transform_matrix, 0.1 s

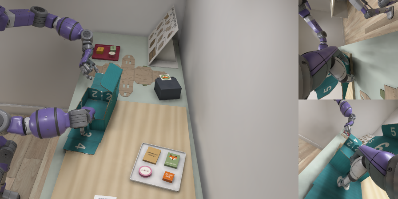R 578 -119 52, 4 28 -96, 10 96 28, 27, tips 19 -2 125, 21 41 59, 5 40 64, -7 35 59. L 550 262 76, 66 -39 -64, 56 83 7, 25, tips 15 -19 124, 15 -75 125, 6 -43 75, -10 -40 66. Base. Camera 794 -1258 1038, 4 81 -58, 99 3 10
right matrix: -0.995 0.095 0.036 0.578 0.101 0.955 0.277 -0.119 -0.008 0.279 -0.960 0.052; gripper: 0.027; thumb: 0.019 -0.002 0.125; index: 0.021 0.041 0.059; middle: 0.005 0.040 0.064; ring: -0.007 0.035 0.059
left matrix: -0.503 0.559 0.659 0.550 0.409 0.826 -0.388 0.262 -0.761 0.074 -0.644 0.076; gripper: 0.025; thumb: 0.015 -0.019 0.124; index: 0.015 -0.075 0.125; middle: 0.006 -0.043 0.075; ring: -0.010 -0.040 0.066
base: 0.000 0.000 0.000

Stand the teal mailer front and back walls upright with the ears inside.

right matrix: -0.994 0.105 0.014 0.577 0.105 0.958 0.266 -0.120 0.014 0.266 -0.964 0.039; index: 0.022 0.041 0.066; middle: 0.004 0.040 0.064; ring: -0.011 0.037 0.054
left matrix: -0.504 0.559 0.658 0.552 0.410 0.826 -0.388 0.262 -0.760 0.074 -0.646 0.075; index: 0.015 -0.074 0.125
